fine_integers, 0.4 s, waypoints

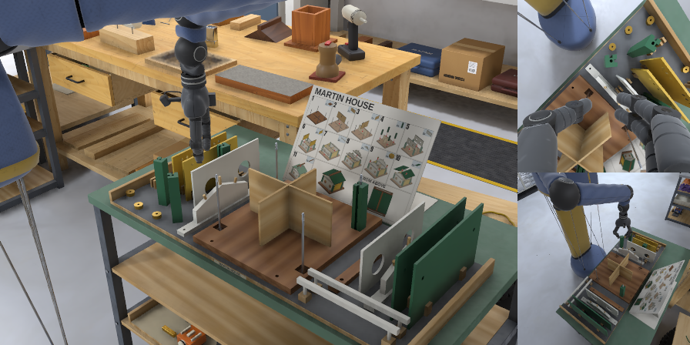R 610 -61 235, 2 2 -100, 67 74 3, 39, tips 0 -31 176, 15 31 178, -15 30 178. Base. Camera -245 -1243 968, 58 65 -49, 73 -68 -3
61029,-6108,23546,11218,29215,390,3940,0,-3150,17602,1517,3075,17794,-1517,3006,17783,0,0,0

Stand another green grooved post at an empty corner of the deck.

56079,220,17929,8949,30094,406,3930,0,-3105,17597,1517,3083,17788,-1517,2966,17773,4,7,3
